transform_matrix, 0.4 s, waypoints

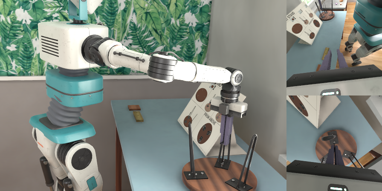R 360 -616 137, 0 0 -100, 14 -99 0, 4. L 387 204 288, -13 -70 -71, -98 18 0, 24. Base. Camera -637 -1308 666, 61 74 -29, 77 -63 3
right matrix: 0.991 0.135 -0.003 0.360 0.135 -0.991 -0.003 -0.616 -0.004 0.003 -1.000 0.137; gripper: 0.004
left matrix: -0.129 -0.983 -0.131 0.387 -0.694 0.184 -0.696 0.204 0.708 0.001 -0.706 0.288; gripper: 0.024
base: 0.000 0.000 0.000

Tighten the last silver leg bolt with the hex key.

right matrix: 0.511 0.859 0.001 0.360 0.859 -0.511 0.004 -0.616 0.004 -0.001 -1.000 0.137; gripper: 0.000
left matrix: -0.129 -0.983 -0.133 0.386 -0.697 0.185 -0.692 0.205 0.705 0.004 -0.709 0.288
